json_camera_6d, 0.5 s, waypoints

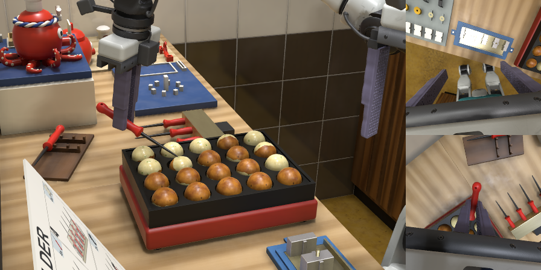R -143 -27 1048, -15 86 48, 42 -39 82, 14. L 264 12 707, -1 90 43, -68 -32 66, 128. Base. Camera 571, 1 -90 -43
{"right": {"position": [-0.143, -0.027, 1.048], "rotation": [-0.898, -0.321, 0.301, 0.415, -0.389, 0.822], "gripper": 0.014}, "left": {"position": [0.264, 0.012, 0.707], "rotation": [-0.732, 0.290, -0.616, -0.681, -0.322, 0.658], "gripper": 0.128}, "base": [0.000, 0.000, 0.000]}

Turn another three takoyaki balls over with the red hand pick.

{"right": {"position": [-0.113, -0.012, 1.040], "rotation": [-0.899, -0.312, 0.307, 0.416, -0.392, 0.820], "gripper": 0.000}, "left": {"position": [0.264, 0.012, 0.707], "rotation": [-0.732, 0.290, -0.616, -0.681, -0.323, 0.657], "gripper": 0.128}, "base": [0.000, 0.000, 0.000]}
